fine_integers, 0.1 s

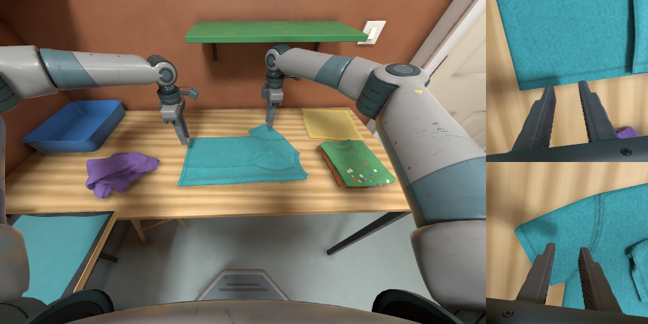R 759 -119 72, 0 0 -100, -100 -5 0, 32. L 648 240 71, 0 0 -100, -100 -5 0, 32. Base. Head 0 49. Camera 136 1 513, 66 0 -76, 0 -100 0
75930,-11890,7173,22714,-21665,-5,3200,64799,24028,7099,-22693,21678,12,3200,0,0,0,-1,8504

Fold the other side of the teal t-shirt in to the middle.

75893,-11888,7203,22709,-21659,-18,3200,64746,24026,7139,-22691,21676,7,3200,886,1,0,2,8504
